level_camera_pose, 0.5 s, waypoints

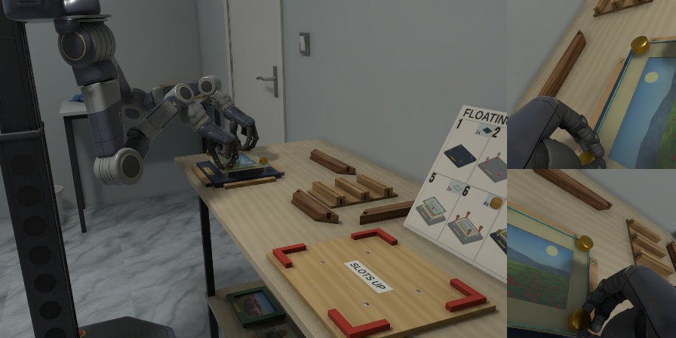R -107 402 1415, 0 100 0, 100 0 -1, 9, tips 15 35 123, 22 66 126, 5 52 120, -10 43 56, -22 42 51. L -54 402 1624, 0 100 0, -95 0 31, 5, tips 16 -37 122, 22 -50 121, 7 -64 125, -10 -43 56, -22 -42 51. Base. Camera 463, -1 28 96, 100 5 0
R473601604500600500600500499009t500500500i500500500m500500500r500500500l500500500 L487601656500600500405500531005t500500500i500500500m500500500r500500500l500500500 B500500500

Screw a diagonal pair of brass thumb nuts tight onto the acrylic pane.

R473601605500600500600500499000t513524489i499478492l500499501 L487600658500600500405500531000t493480491i500501499m498518491l501501501
